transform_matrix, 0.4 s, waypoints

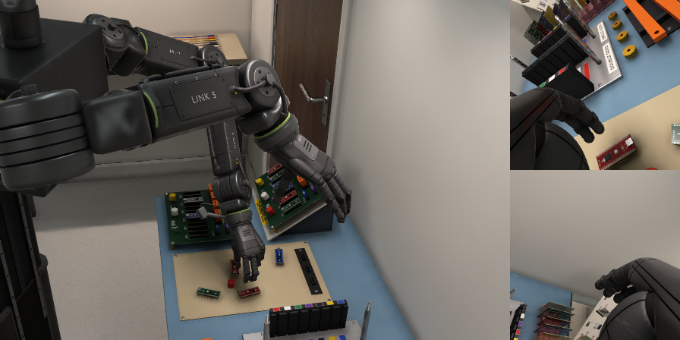R 561 -100 502, 0 0 -100, 100 0 0, 81, tips 13 -10 103, 18 89 104, 3 90 105, -11 90 102, -24 88 86. L 388 203 61, 0 -1 -100, -67 74 0, 40, tips 12 -13 104, 20 -66 105, 5 -65 105, -8 -34 56, -18 -32 50. Base. Camera 640 -829 1020, -19 82 -54, 97 24 3
right matrix: 0.001 1.000 -0.002 0.561 1.000 -0.001 -0.003 -0.100 -0.003 -0.002 -1.000 0.502; gripper: 0.081; thumb: 0.013 -0.010 0.103; index: 0.018 0.089 0.104; middle: 0.003 0.090 0.105; ring: -0.011 0.090 0.102; little: -0.024 0.088 0.086
left matrix: -0.745 -0.667 0.000 0.388 -0.667 0.745 -0.005 0.203 0.004 -0.004 -1.000 0.061; gripper: 0.040; thumb: 0.012 -0.013 0.104; index: 0.020 -0.066 0.105; middle: 0.005 -0.065 0.105; ring: -0.008 -0.034 0.056; little: -0.018 -0.032 0.050
base: 0.000 0.000 0.000

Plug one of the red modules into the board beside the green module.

right matrix: 0.001 1.000 -0.002 0.560 1.000 -0.001 -0.001 -0.101 -0.001 -0.002 -1.000 0.502
left matrix: -0.810 -0.586 0.007 0.406 -0.586 0.810 -0.003 0.191 -0.003 -0.007 -1.000 0.042; thumb: 0.013 -0.013 0.104; ring: -0.008 -0.034 0.055; little: -0.017 -0.032 0.050
